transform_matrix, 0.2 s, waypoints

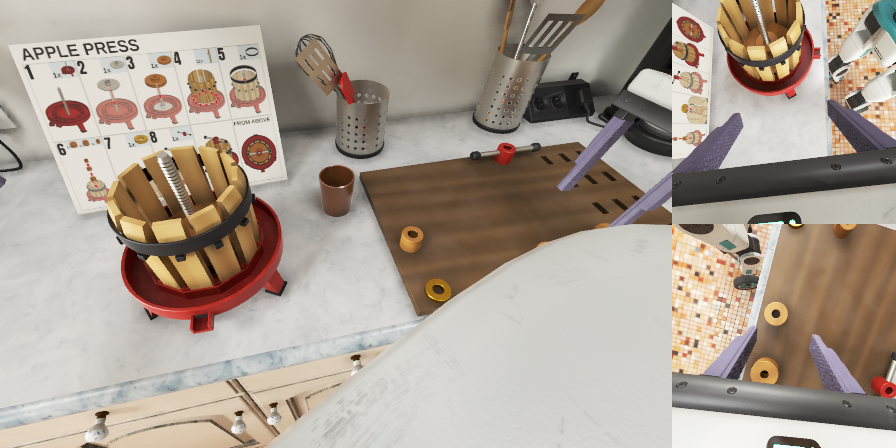R 171 -554 131, 7 25 -97, 96 -30 0, 80. L 530 130 218, -15 -48 -86, -96 29 0, 128. Base. Head -37 48. Camera 133 -47 453, 54 -40 -74, -60 -80 0
right matrix: 0.287 0.955 0.073 0.171 0.922 -0.297 0.247 -0.554 0.258 -0.004 -0.966 0.131; gripper: 0.080
left matrix: -0.252 -0.956 -0.150 0.530 -0.826 0.293 -0.482 0.130 0.505 0.002 -0.863 0.218; gripper: 0.128
base: 0.000 0.000 0.000
head: -0.644 0.837

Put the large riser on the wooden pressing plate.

right matrix: 0.287 0.955 0.072 0.143 0.923 -0.296 0.245 -0.599 0.255 -0.003 -0.967 0.114
left matrix: -0.253 -0.956 -0.149 0.530 -0.826 0.293 -0.481 0.130 0.504 0.002 -0.864 0.219
